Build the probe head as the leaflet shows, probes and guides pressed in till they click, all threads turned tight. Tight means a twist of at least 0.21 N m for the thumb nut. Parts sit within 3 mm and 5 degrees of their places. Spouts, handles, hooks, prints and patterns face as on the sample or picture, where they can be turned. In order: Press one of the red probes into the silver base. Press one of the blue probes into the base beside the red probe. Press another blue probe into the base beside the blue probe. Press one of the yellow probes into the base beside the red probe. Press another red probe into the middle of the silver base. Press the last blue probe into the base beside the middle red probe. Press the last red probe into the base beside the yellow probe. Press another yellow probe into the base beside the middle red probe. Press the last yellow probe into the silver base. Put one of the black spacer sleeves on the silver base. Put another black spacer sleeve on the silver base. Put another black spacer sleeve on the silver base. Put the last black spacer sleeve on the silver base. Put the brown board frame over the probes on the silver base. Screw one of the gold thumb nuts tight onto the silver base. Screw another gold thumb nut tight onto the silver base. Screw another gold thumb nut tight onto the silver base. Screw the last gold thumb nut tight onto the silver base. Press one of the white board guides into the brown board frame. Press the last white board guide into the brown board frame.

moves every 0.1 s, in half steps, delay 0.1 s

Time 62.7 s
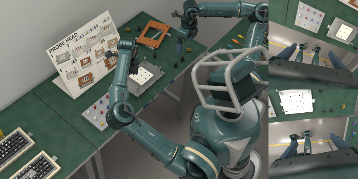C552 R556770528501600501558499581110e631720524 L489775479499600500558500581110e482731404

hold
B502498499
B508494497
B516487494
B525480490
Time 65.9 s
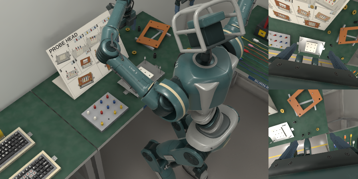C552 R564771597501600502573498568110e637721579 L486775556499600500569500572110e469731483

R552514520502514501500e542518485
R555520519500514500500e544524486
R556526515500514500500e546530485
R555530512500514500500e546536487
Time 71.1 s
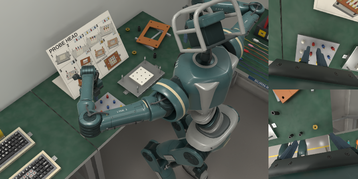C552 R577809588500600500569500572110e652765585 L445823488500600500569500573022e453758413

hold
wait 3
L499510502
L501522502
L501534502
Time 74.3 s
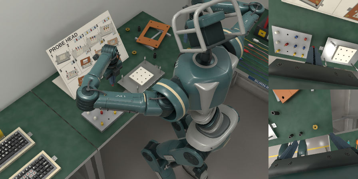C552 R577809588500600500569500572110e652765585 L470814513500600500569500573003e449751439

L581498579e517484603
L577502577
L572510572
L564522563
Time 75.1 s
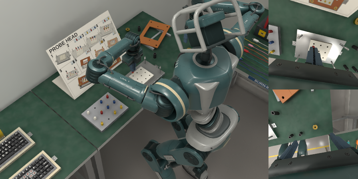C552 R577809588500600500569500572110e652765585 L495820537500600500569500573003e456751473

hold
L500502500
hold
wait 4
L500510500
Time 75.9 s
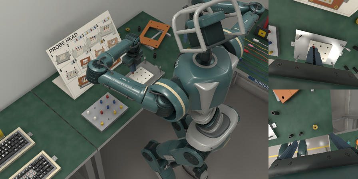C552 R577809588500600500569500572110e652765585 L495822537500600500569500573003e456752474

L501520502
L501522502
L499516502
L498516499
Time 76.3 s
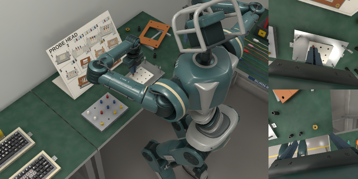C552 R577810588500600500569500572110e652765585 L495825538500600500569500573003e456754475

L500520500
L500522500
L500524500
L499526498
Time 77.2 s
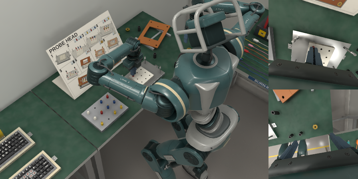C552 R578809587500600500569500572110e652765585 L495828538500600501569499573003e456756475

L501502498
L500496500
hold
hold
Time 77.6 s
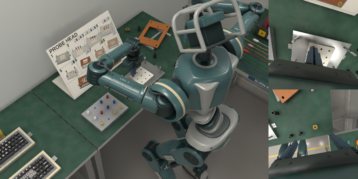C552 R577810588500600500569500572110e652765585 L495828538500600500569500573003e456756475

L500496500499500502511
hold
hold
hold
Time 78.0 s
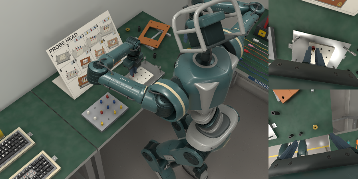C552 R577809588500600500569500572110e652765585 L495828538499600500569500573014e456755475

L500498500
L500486500e501486498
L497472497
L486464485
L469460470501500498508
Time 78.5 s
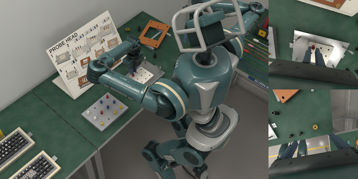C552 R577809588500600500569500572110e652765585 L494825537499600500569500573014e456753475

L449468449
L434482434
L426494427
L423498424e482498401
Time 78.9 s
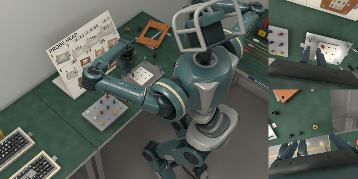C552 R577809588500600500569500572110e652765585 L483818526500600501569499573022e450751456

L423500423
L424500425
L424504425
L426508427
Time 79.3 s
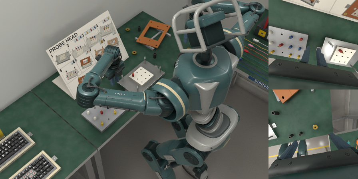C552 R577809588500600500569500572110e652765585 L469818512500600501569500573022e449752440

L432520434
L442534443
L463538464
L482534484
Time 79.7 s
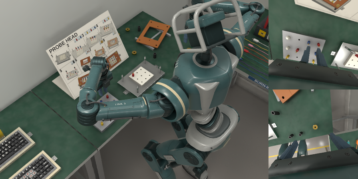C552 R577809588500600500569500572110e652765585 L455822499500600500569500573022e450756424

L495520496
hold
L500500500
hold
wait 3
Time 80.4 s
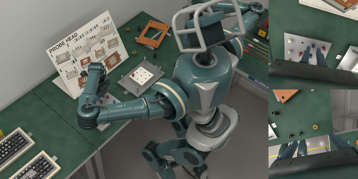C552 R577809588500600500569500572110e652765585 L452827496500600500569500573022e450758422

L500512500e499498502
L500522500e499500504
L500528500
L501524498
L501516498
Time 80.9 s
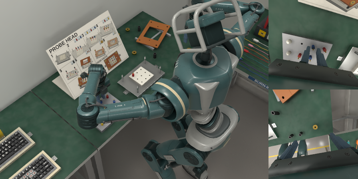C552 R577810588500600500569500572110e652765585 L452830496500600500569500573022e450758423

hold
hold
L499498502500502500478
hold
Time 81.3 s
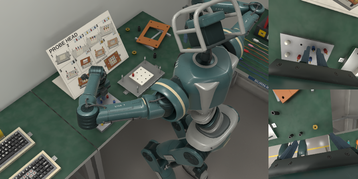C552 R577809588500600500569500572110e652765585 L453832496500600500569500573022e450759423

L500500500500500500500
hold
hold
hold
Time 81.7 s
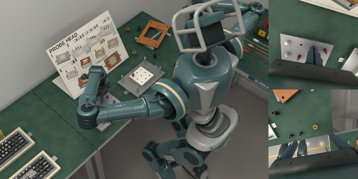C552 R577809588500600500569500572110e652765585 L453832496500600500569500572003e450759423

L500498500
L500486500
L499470502
L505448506
L511434512
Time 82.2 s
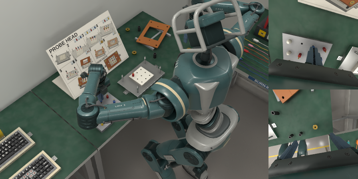C552 R577809588500600500569500572110e652765585 L453828496500600500569500572003e450758422

L531428530
L552432549e496460549
L568456566
L577476577
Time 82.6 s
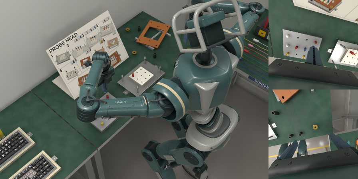C552 R577809588500600500569500572110e652765585 L460814504500600500569500572003e450753427

L580494581
L580500581
L580500581e514486605
L581502579e523486605
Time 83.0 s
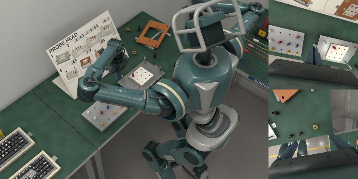C552 R577809588500600500569500572110e652765585 L477813520500600500569500572003e449748448

L581502579e530490603
L581508579
L572522572
L559536560
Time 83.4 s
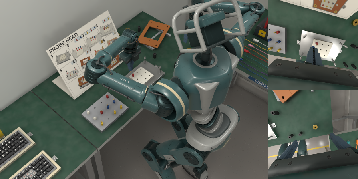C552 R577810588500600500569500572110e652765585 L493814537500600500569500572003e455747470

L537544538
L516540517
L503528503
L500516500
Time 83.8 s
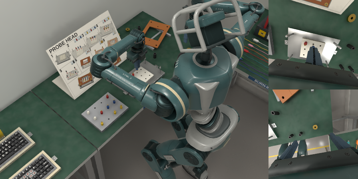C552 R577809588500600500569500572110e652765585 L500822543500600500569500572003e460751481

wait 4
L500500500
hold
hold
L500506500
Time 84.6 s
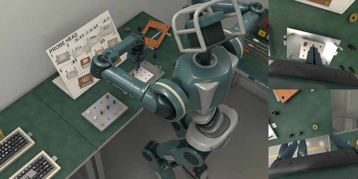C552 R577809588500600500569500572110e652765585 L500823543500600500569500572003e460752481

L499510502
L499512502
L500514500
L500518500
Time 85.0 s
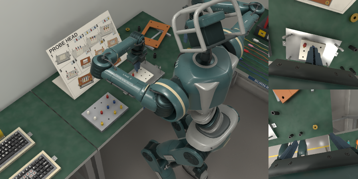C552 R577810588500600500569500572110e652765585 L500825544500600500569500572003e460753482

L500520500
L501522498
L501524498
L499528498
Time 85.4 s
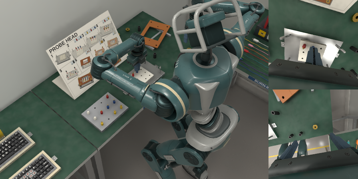C552 R577809588500600500569500572110e652765585 L500827544500600501569499572003e460754482

L499530498
L499526498
L499526498498500501500
L499518498
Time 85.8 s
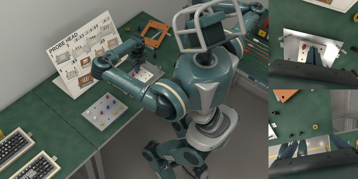C552 R578809587500600500569500572110e652765585 L500828544500600501569499572003e460755482

L501508498
L501502498
L501498498
L501496498
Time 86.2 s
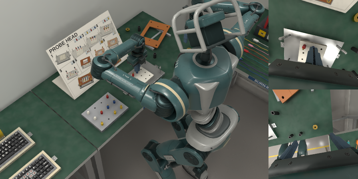C552 R577810588500600500569500572110e652765585 L500828544499600500569500572003e460755482

hold
hold
L500496500500500500511
hold
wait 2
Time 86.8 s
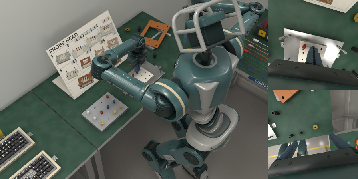C552 R577809588500600500569500572110e652765585 L500828543500600500569500572003e460755482

hold
hold
hold
hold
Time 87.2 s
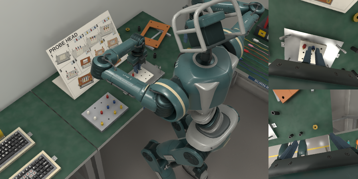C552 R577809588500600500569500572110e652765585 L500828543500600500569500572014e460755482

L500494500e501490498
L501480498e501480496
L490468484
L474468461
L454478436501500498508
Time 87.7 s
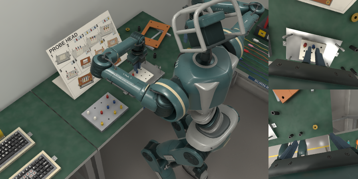C552 R577810588500600500569500572110e652765585 L500824542499600500569500572014e460751481

L443488418
L437494410
L436498408
L435500405e479502389
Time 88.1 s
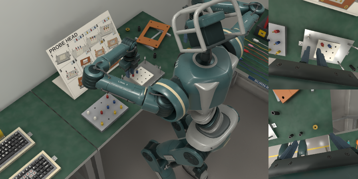C552 R577809588500600500569500572110e652765585 L489821527500600501569499572022e452750462

L435502405e488502388
L435502405
L437502406
L438506408
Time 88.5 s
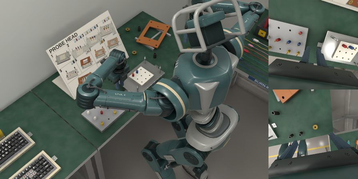C552 R577809588500600500569500572110e652765585 L475821507500600501569499572022e449751438

L442514416
L453522434
L471530458
L487526481
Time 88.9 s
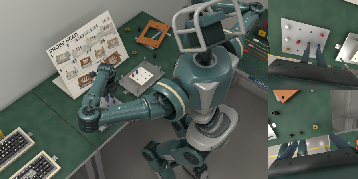C552 R577809588500600500569500572110e652765585 L463823490500600501569499572022e452756416

L495514494
hold
hold
hold
hold
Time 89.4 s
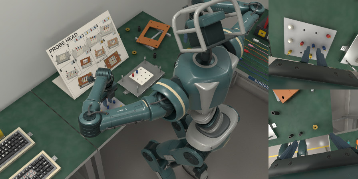C552 R577809588500600500569500572110e652765585 L462827488500600500569500572022e453758414

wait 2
L500510500
L500522500
L500528500
L500524500e498498506
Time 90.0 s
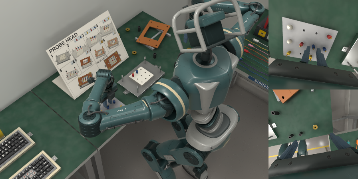C552 R577809588500600500569500572110e652765585 L462830488500600500569500572022e453759414

L500516500e498494506
Le499498502
hold
L501500498500500500478
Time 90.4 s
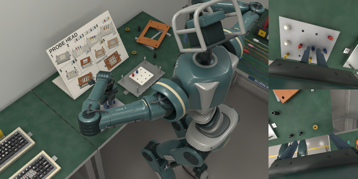C552 R577810588500600500569500572110e652765585 L462832488500600500569500572022e452758415

L500498500
hold
hold
hold
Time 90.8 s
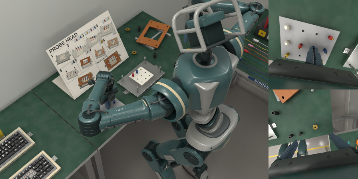C552 R577809588500600500569500572110e652765585 L462832488500600500569500572004e452759415

hold
L500498500
L500486500
L500472500
L503452505
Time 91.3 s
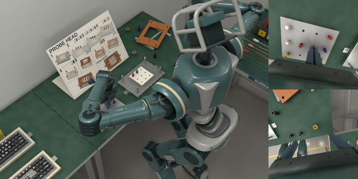C552 R577809588500600500569500572110e652765585 L461830488500600500569500572003e452758415

L509438511
L524426532
L538432553
L551454574e484462587
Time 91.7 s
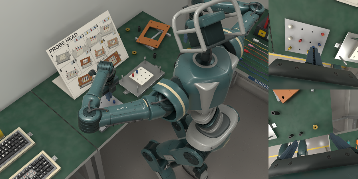C552 R577809588500600500569500572110e652765585 L465817492500600500569500572003e452755416

L560476585e487462605
L563492588e494470611
L565498590
L565500590
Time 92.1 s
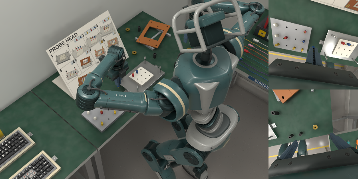C552 R577810588500600500569500572110e652765585 L477812509500600500569501572003e450747437

L565500590
L563500588
L565502590e534492608
L565504590e542492604
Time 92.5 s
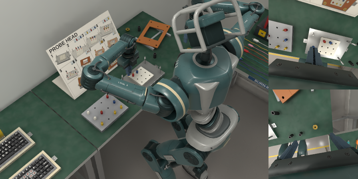C552 R577809588500600500569500572110e652765585 L491813528500600500569500572003e452745461

L561508587
L556522577
L547538566
L527542542
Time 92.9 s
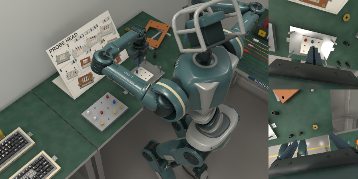C552 R577810588500600500569500572110e652765585 L503816545500600500569500572003e461746481

L513538519
L503526505
L500518500
hold
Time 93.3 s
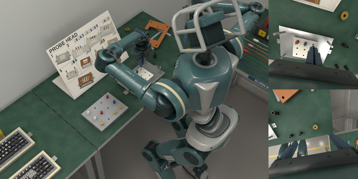C552 R577809588500600500569500572110e652765585 L506823549500600500569500572003e465750488

hold
hold
L500500500
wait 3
L500506500
L500510500
